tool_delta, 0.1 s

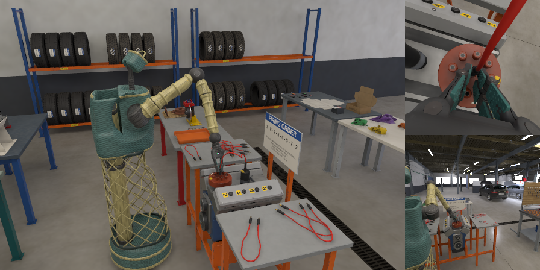R 115 1017 1891, 12 88 -45, -96 0 -26, 15. Base. Camera 1128, 0 37 93, 100 1 0

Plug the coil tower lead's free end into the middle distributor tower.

R501498499501500500511 B500500500
